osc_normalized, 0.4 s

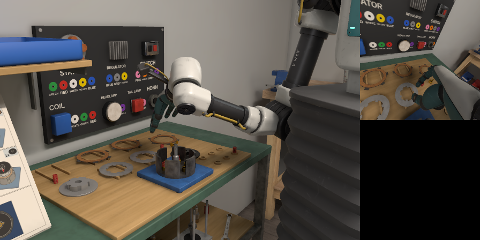R 381 -393 127, 30 -21 -93, -35 -93 10, 55, tips 20 31 124, 21 64 125, 4 139 114, -16 134 108, -35 118 91. Base. Camera 653 475 405, -36 -89 -27, -93 37 1

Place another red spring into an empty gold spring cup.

[0.059, 0.007, -0.012, 0.001, 0.041, 0.090, -0.15, 0.000, 0.000, 0.000, 0.000, 0.000, 0.000, 0.000, 0.000, 0.000, 0.000, 0.000, 0.000, 0.000, 0.000, 0.000, 0.000, 0.000, 0.000]
